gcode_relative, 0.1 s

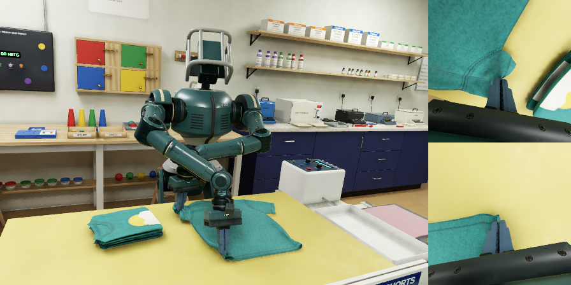R 615 -118 829, 33 -4 -94, 5 -100 6, 3. L 335 -179 848, -5 -8 -100, 33 -94 6, 3. Base. Camera 1376 -496 1368, -90 37 -23, 37 93 8

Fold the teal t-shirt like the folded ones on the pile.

T1 G91 G1 X0.8 Y3.0 Z4.5 A-0.9 B0.1 C-0.1 S0.0
T2 G91 G1 X0.1 Y7.0 Z8.2 A-1.0 B0.1 C-0.1 S1.0
